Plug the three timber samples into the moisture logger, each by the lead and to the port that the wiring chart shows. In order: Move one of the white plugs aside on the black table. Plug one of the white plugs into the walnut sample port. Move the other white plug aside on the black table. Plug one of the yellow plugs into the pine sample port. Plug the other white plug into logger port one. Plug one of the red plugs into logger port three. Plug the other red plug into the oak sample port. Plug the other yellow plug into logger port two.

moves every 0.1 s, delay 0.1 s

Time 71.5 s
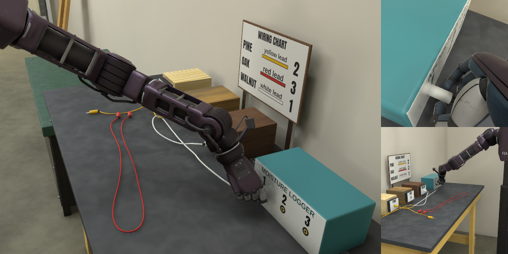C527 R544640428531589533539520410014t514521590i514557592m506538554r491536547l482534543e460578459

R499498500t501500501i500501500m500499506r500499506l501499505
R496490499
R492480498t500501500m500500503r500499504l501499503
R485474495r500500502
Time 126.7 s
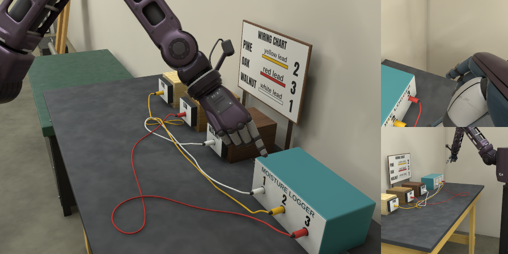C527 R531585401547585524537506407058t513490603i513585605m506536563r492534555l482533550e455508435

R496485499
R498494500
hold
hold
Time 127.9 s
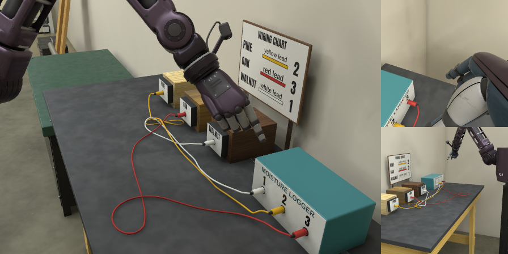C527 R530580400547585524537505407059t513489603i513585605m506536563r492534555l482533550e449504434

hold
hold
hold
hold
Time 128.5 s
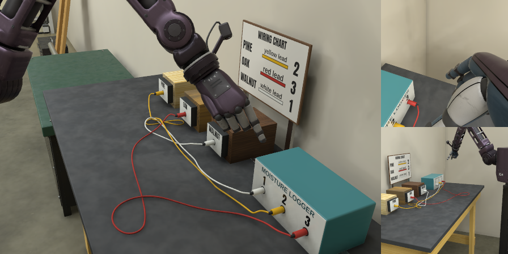C527 R530580400547585524537505407059t513489603i513585605m506536563r492534555l482533550e449504434

done
